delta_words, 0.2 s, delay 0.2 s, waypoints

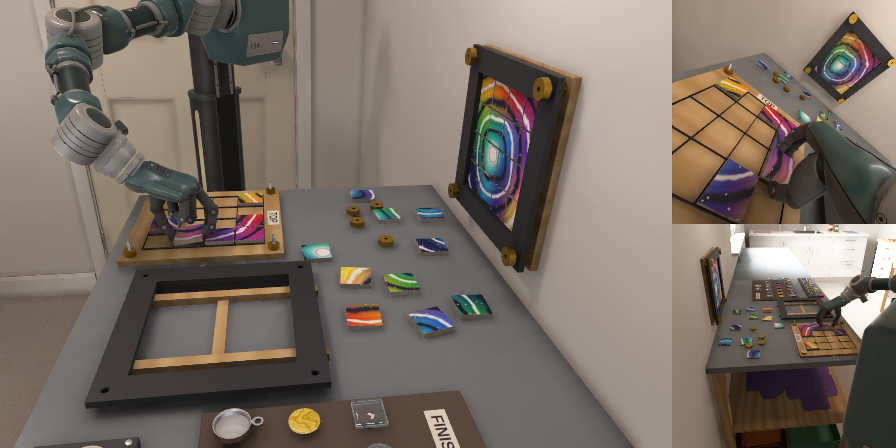R -247 419 785, 15 99 2, 98 -15 13, 43, tips 15 18 124, 23 76 125, 7 76 125, -10 43 56, -22 42 50. Base. Camera 452, 1 46 89, 100 -2 0

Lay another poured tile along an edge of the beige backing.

R right 0 tipaway 0 open 3t500498500i500501500m500501500r500500500l500500501 B500500500
